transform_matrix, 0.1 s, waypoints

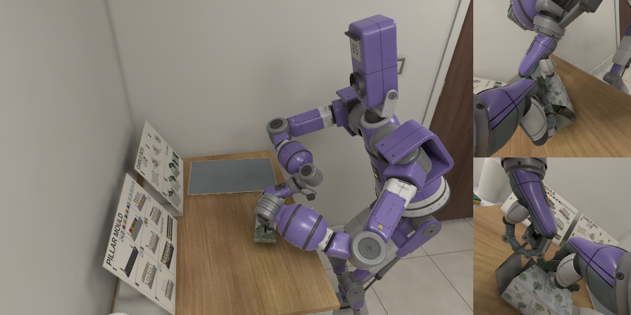R 468 37 99, 26 -3 -97, 96 -13 26, 0, tips 16 45 122, 21 58 125, 5 58 125, -13 57 122. L 482 118 96, 0 0 -100, 10 99 0, 0, tips 17 -38 106, 19 -51 108, 6 -44 63, -10 -42 56. Base. Camera 683 949 948, -10 -84 -54, -99 13 -3
right matrix: 0.133 0.957 0.259 0.468 0.991 -0.129 -0.032 0.037 0.003 0.261 -0.965 0.099; gripper: 0.000; thumb: 0.016 0.045 0.122; index: 0.021 0.058 0.125; middle: 0.005 0.058 0.125; ring: -0.013 0.057 0.122
left matrix: -0.995 0.103 -0.001 0.482 0.103 0.995 -0.005 0.118 0.001 -0.005 -1.000 0.096; gripper: 0.000; thumb: 0.017 -0.038 0.106; index: 0.019 -0.051 0.108; middle: 0.006 -0.044 0.063; ring: -0.010 -0.042 0.056
base: 0.000 0.000 0.000

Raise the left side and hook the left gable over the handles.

right matrix: 0.132 0.958 0.256 0.468 0.991 -0.128 -0.032 0.037 0.002 0.258 -0.966 0.097; thumb: 0.018 0.055 0.117; index: 0.020 0.049 0.122; middle: 0.005 0.053 0.123; ring: -0.012 0.054 0.121
left matrix: -0.995 0.102 -0.002 0.485 0.102 0.995 -0.011 0.124 0.001 -0.011 -1.000 0.093; thumb: 0.017 -0.036 0.106; index: 0.019 -0.052 0.108
